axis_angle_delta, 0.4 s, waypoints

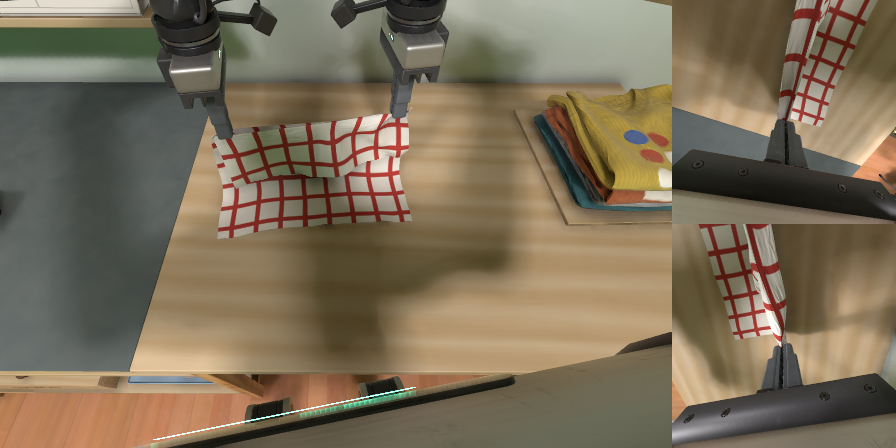R 501 -178 925, -5 -1 -100, 100 -1 -5, 2. L 503 84 923, -5 1 -100, -100 1 5, 2. Base. Head -10 58. Camera 108 -12 1255, 52 -9 -85, -17 -98 0

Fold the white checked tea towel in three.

right position: -0.3 0.4 -0.9; rotation: -0.07 -0.64 -0.77 2.2; gripper: 0.0
left position: 0.3 0.7 -0.8; rotation: 0.15 -0.71 -0.69 2.1; gripper: 0.3
base: 0.0 0.0 0.0
